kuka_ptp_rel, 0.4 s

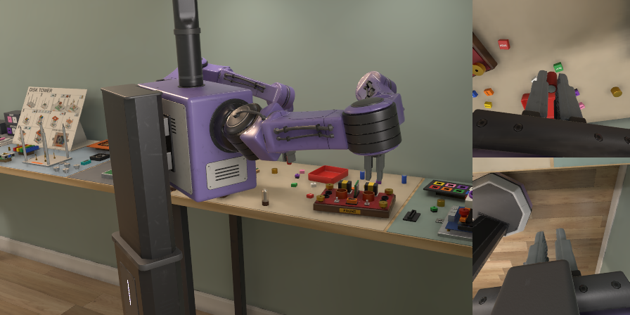R joints 130 77 58 128 -44 -110 48, 391 -291 183, 0 0 -100, 59 -81 0, 16. L joints 109 49 66 119 -65 -88 98, 459 161 115, 14 2 -99, -5 100 1, 14. Torso joints 723. Base. Camera -509 -1185 600, 48 83 -28, 86 -51 -5

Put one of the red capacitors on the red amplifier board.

R: PTP_REL {A1 0.03, A2 -0.05, A3 0.03, A4 -0.03, A5 0.08, A6 -0.05, A7 0.03}
L: PTP_REL {A1 -2.49, A2 -17.35, A3 3.34, A4 -9.33, A5 1.55, A6 0.88, A7 1.32}
L: GRIP(0.3)
